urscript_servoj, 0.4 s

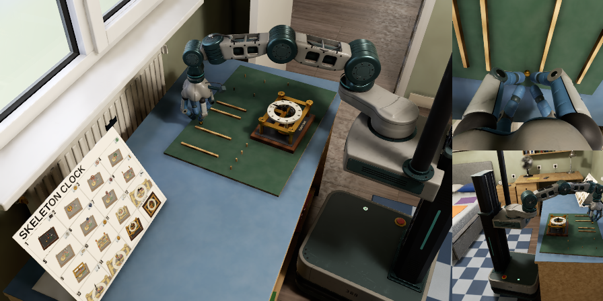R joints 21 -46 70 36 2 73 -33, 725 162 55, 0 0 -100, 56 83 -1, 21, tips 0 -20 157, 20 0 158, 0 20 157, -20 0 157. Torso joints 522. Base. Camera -13 1253 1139, 35 -62 -70, -87 -49 0
servoj([0.3733, -0.8019, 1.2229, 0.6314, 0.0318, 1.2792, -0.5840])
rq_move(222)
set_thumb([0.000, -0.020, 0.157])
set_index([0.020, 0.000, 0.158])
set_middle([0.000, 0.020, 0.157])
set_ring([-0.020, 0.000, 0.157])
set_torso([0.522])
set_base([0.000, 0.000, 0.0000])

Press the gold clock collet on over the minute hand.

servoj([0.4213, -0.8593, 1.2515, 0.6826, 0.0219, 1.1946, -0.5561])
set_thumb([0.000, -0.020, 0.158])
set_middle([0.000, 0.020, 0.158])
set_ring([-0.020, 0.000, 0.158])
set_base([0.000, 0.000, 0.0001])
